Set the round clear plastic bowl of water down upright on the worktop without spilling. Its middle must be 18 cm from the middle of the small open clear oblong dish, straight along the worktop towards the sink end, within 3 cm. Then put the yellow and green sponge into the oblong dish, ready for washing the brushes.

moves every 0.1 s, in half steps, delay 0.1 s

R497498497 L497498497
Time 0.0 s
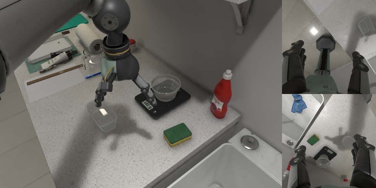C543 R479595352500600500402500518126t500425645i523574647m500574647r477574647e455517281 L364575393500600500598500482126t500576645i523426647m500426647r477426647e298504350

Rt500498499i500503499m500503499r500503499
Rt500490494i500510495m500510495r500510495
Rt500481487i500520489m500520489r500520489
Rt500476482i500524484m500524484r500524484
Rt500480484i500520486m500520486r500520486
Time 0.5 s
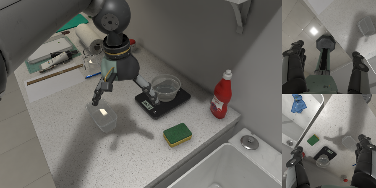C543 R479595352500600500402500518126t500414639i523586640m500586640r477586640e455517281 L364575393500600500598500482126t500576645i523426647m500426647r477426647e298504350

hold
hold
hold
hold
Rt500499499
R498498499501498498500
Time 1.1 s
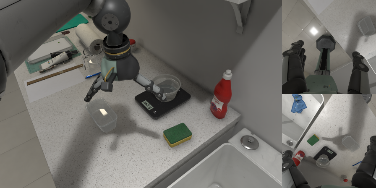C543 R479595352500600500402500518126t500398625i523602629m500602629r477602629e455517281 L364575393500600500598500482126t500576645i523426647m500426647r477426647e298504350

R503500500503498497500
R508504499502496494500
R513506500502494494500e510512501
R516508503504492493500e514516499
R520510504506490490500e515518495
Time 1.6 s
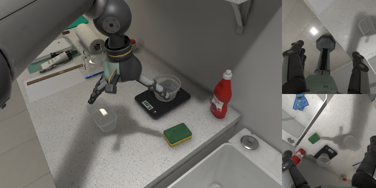C543 R482596352503600502401503514126t500398625i523602629m500602629r477602629e456518280 L364575393500600500598500482126t500576645i523426647m500426647r477426647e298504350

R525510505508488488500e515520492
R528512508507486485500e516524493
R529512509507484485500e519526493
R532512512509484484500e521528491
R535512514510484479500e520532488
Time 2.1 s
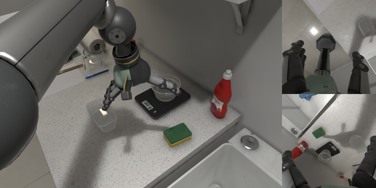C543 R491600355514598510401514502126t500398625i523602629m500602629r477602629e461524277 L364575393500600500598500482126t500576645i523426647m500426647r477426647e298504350

R538512517510482477500e522538490
R538510520511482475500e522540490
R537510524512482474500e525546490
R536508526511482472500e523548491
R538504527510482469500e522550493
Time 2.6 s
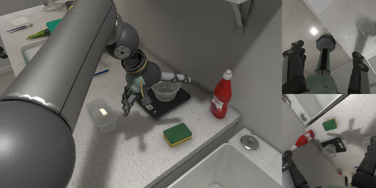C543 R503603362535590525409539487126t500398625i523602629m500602629r477602629e468537272 L364575393500600500598500482126t500576645i523426647m500426647r477426647e298504350

R538500530512484468500e522554495
R535494533511484465500e522558495
R531490534513486464500e521562497
R530486533511488462500e520566501
R527482533510490461500e517568504
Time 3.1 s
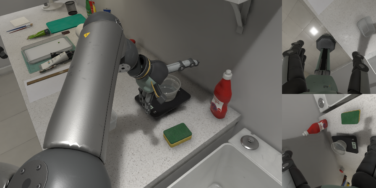C543 R514602372557572539429567481126t500398625i523602629m500602629r477602629e474553271 L364575393500600500598500482126t500576645i523426647m500426647r477426647e298504350

R522474532511492459500e516572509
R518468528511496459500e514570512
R513464524511500459500e513572516
R507460519510504461500e507578522
R501450517513508464500e505582525
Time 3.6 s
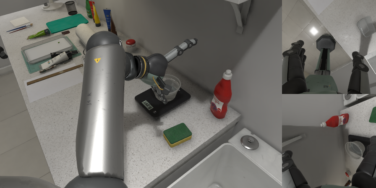C543 R520594379576546546455588485126t500398625i523602629m500602629r477602629e476568273 L364575393500600500598500482126t500576645i523426647m500426647r477426647e298504350

R495442515519514466500e501588533
R489442509525520474500e494592544
R484434507537524487500e489590556
R482436506548522502500e480580557
R482442506559520517500
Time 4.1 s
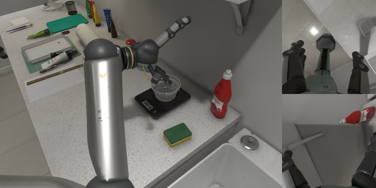C543 R519578383590519540474596513126t500398625i523602629m500602629r477602629e475592284 L364575393500600500598500482126t500576645i523426647m500426647r477426647e298504350

R485448505569518527500
R488452508577516537500
R489460509576512541500e465536575
R488466511576510544500e460528581
R488468511578512548500e455524583
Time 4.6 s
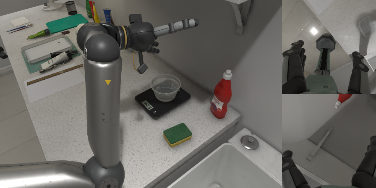C543 R517566385589522539455554571126t500398625i523602629m500602629r477602629e466611305 L364575393500600500598500482126t500576645i523426647m500426647r477426647e298504350

R488472508576512552500e451520582
R490474502578512553500e448512579
R495478493583514557500e448502576
R501482483587514561500e446496572
R507490477587516564500e447492565
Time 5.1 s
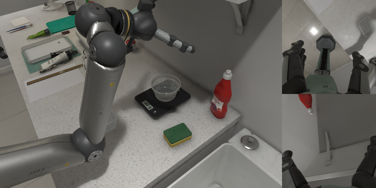C543 R516560386578533553463455581126t500398625i523602629m500602629r477602629e447615335 L364575393500600500598500482126t500576645i523426647m500426647r477426647e298504350

R511502472582518565500e452492553
R512514471577518563500e454488548
R511524472570518560500e456486542
R508534478566516561500e459488536
R505544485560516562500r500497502e459488533
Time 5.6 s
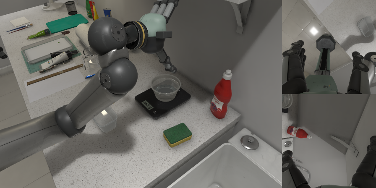C543 R518565380567532567516406529126t500398625i523602629m500602629r477605627e432611350 L364575393500600500598500482126t500576645i523426647m500426647r477426647e298504350

R501552493555514562500e460484532
R494554500549512560500e460482529
R482554506546512557500e458484527
R474554509543510555500r500502499e459484523
R471550512537508550500e460490519
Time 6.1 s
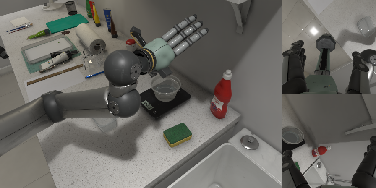C543 R516582381557532576565426482126t500398625i523602629m500602629r477601629e420604359 L364575393500600500598500482126t500576645i523426647m500426647r477426647e298504350

R470550517534508550500e463492516
R469550518529506546500e466494513
R467548520526504543500e464494511
R467540520523504538500e468496510
R466536518520504535500e472496508
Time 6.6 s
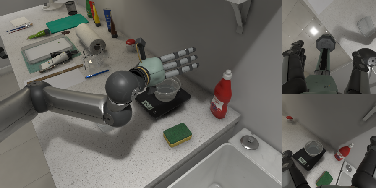C543 R508595388548532582587468462126t500398625i523602629m500602629r477603629e409599364 L364575393500600500598500482126t500576645i523426647m500426647r477426647e298504350

R466532515515502531500e475496505
R467528514513502527500e478496505
R472522511512502523500
R478518510507502519500 L497500497
R482514508505500515500
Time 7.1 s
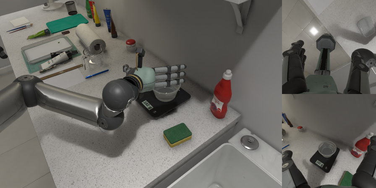C543 R501603392542532585590493458126t500398625i523602629m500602629r477603629e403596366 L364575393500600500598500482126t500576645i523426647m500426647r477426647e298504350

R485508505505500510500
R490502499503500505500
hold
Re505506497
hold
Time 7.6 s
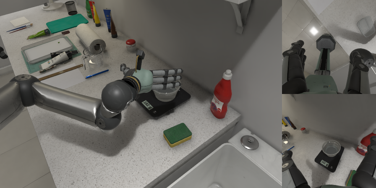C543 R499605394540533586591500458126t500398625i523602629m500602629r477603629e401595367 L364575393500600500598500482126t500576645i523426647m500426647r477426647e298504350

hold
hold
hold
R495496496
R494494495
R495494493
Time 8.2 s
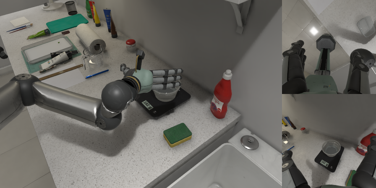C543 R499604394540533586591500458126t500398625i523602629m500602629r477603629e401595367 L364575393500600500598500482126t500576645i523426647m500426647r477426647e298504350

hold
hold
hold
R499516502t500503503i500496502m500496502r500496502
R503540508t500507507i500492505m500492505r500492505
R508566518t500510509i500489506m500489506r500489506
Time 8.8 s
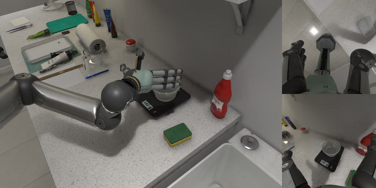C543 R499606394540533586591500458126t500398625i523601629m500601629r477602629e401596367 L364575393500600500598500482126t500576645i523426647m500426647r477426647e298504350

R513586522t500512510i500489507m500489507r500488507e490638444
R513596524t500507504i500496502m500496502r500497502e486644427
R512600526t500502501
R512598526501502498500t500502502i500498501m500498501r500499501
R513590527t500502502r500496502
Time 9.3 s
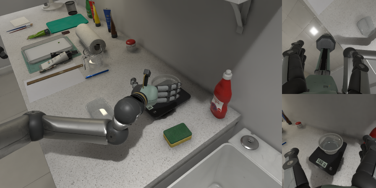C543 R503629400540533586591500458126t500409634i523590636m500590636r477591636e400626353 L364575393500600500598500482126t500576645i523426647m500426647r477426647e298504350

R515580534t500514508i500492505m500492505r500490506
R520566541t500501501i500499501m500499501r500497502
R521552547t500505503i500499501m500499501r500498501
R521534547t500496498r500502499
R521524547
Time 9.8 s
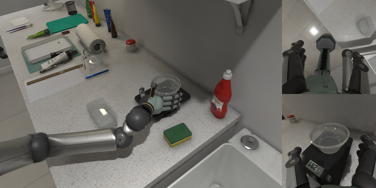C543 R509649411540533586591500458126t500414638i523586638m500586638r477585639e401637343 L364575393500600500598500482126t500576645i523426647m500426647r477426647e298504350

R520518544
R516514540
R514508533
R507504516
R500498503
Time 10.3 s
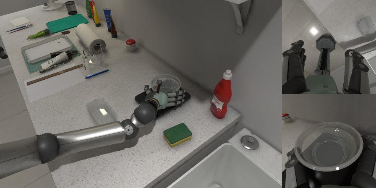C543 R514655423540532586590500457126t500412637i523587638m500587638r477587639e408637342 L364575393500600500598500482126t500576645i523426647m500426647r477426647e298504350

hold
hold
hold
hold
R497498500
R499498502
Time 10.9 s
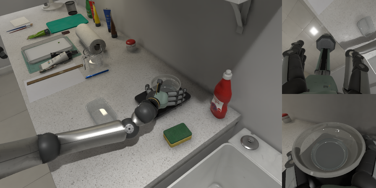C543 R515655423541532585590500457126t500412637i523587638m500587638r477587639e408636342 L364575393500600500598500482126t500576645i523426647m500426647r477426647e298504350

hold
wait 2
Rt500503502i500498502m500498502r500497502
R497496497t500507504i500494504m500494504r500493504
Rt500510506i500491506m500491506r500490506
Rt500511507i500489507m500489507r500489507
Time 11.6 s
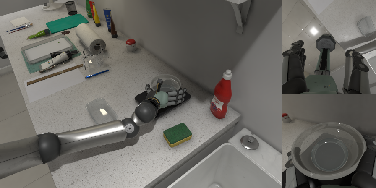C543 R515655424541532585590500457126t500414638i523585640m500585640r477584640e409636342 L364575393500600500598500482126t500576645i523426647m500426647r477426647e298504350

Rt500509505i500494503m500489505r500490505
Rt500509503i500503498m500488503r500490503
Rt500505501m500488501r500489501
Rt500495497m500489500r500489500
Rt500492497m500490500r500489500
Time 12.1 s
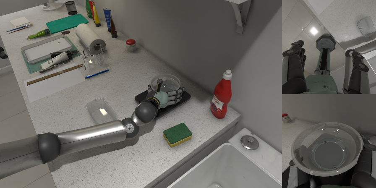C543 R515655424541532585590500457123t500427645i523580643m500568647r477569647e409636342 L364575393500600500598500482126t500576645i523426647m500426647r477426647e298504350

Rm500490500r500489500
Rt500508504i500494503m500497500r500497500
Rt500517507i500490505m500496501r500496501
Rt500523507i500487506m500494501r500494501
hold
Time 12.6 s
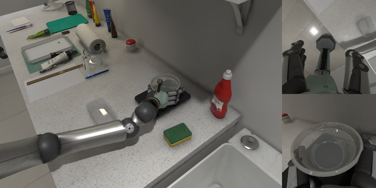C543 R515655424541532585590500457114t500426645i523578644m500557647r477558647e409636342 L364575393500600500598500482126t500576645i523426647m500426647r477426647e298504350

Rt500513502i500492503m500491501r500492501
Rt500510501i500493503m500487501r500493501
R495488496i500492503m500486500r500493500
R492470491t500510500i500492503m500485500r500493500
R486444480t500511501m500487500r500496500
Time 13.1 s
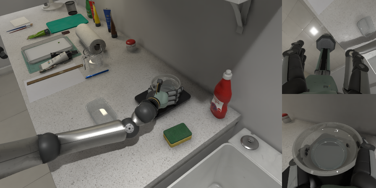C543 R515654423541533585590500457101t500436647i523570648m500555647r477551648e408636342 L364575393500600500598500482126t500576645i523426647m500426647r477426647e298504350

R479426469i500496501
R468428454502498501500
R457444440502496501500
R449462425501494498500
R445480416501492498500e476464535
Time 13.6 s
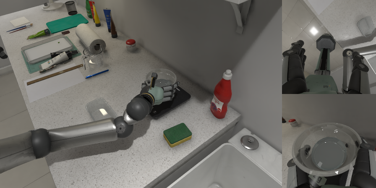C543 R508640414540532586591500458099t500438647i523568648m500554647r477550648e401634346 L364575393500600500598500482126t500576645i523426647m500426647r477426647e298504350

R453490428e493458536
R470496456500496500500e503470524
R483498477
R489498485
R489496482502498501500i500498501e514494502
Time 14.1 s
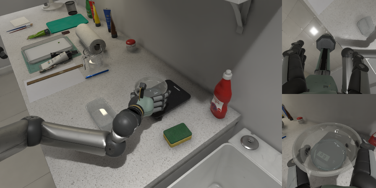C543 R497638399537532587592500461099t500438647i523568648m500554647r477550648e397626353 L364575393500600500598500482126t500576645i523426647m500426647r477426647e298504350

R488494480e518500497
R505492470498502499500e519548459
R509492468e521606402
R480500486500496500500e518620365
R465504494502492501500e507582396
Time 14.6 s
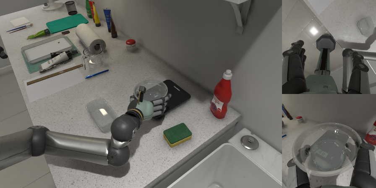C543 R498637393538533586592499460099t500438647i523569648m500554647r477550648e402637343 L364575394500600500598500482126t500576645i523426647m500426647r477426647e298504350

R471502491t500515501i500490501r500493500e503536447
R479496482503496500500e505518470
R469498453502496501500e511538428
R453498423500494500500t500515501m500487500r500492500e517560370
R442498408500492500500e512556342
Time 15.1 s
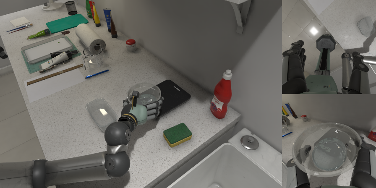C543 R490638388534533588593500464097t500439646i523564648m500554647r477550647e403651322 L364575394500600500598500482126t500576645i523426647m500426647r477426647e298504350

R437500407502492501500t500515501i500494501m500486500e502540344
R439506414502492501500e486524354
R443518419500492500500t500516501i500493501r500491500e472514355
R453534431e454502372
R463548445503498500500e441496394
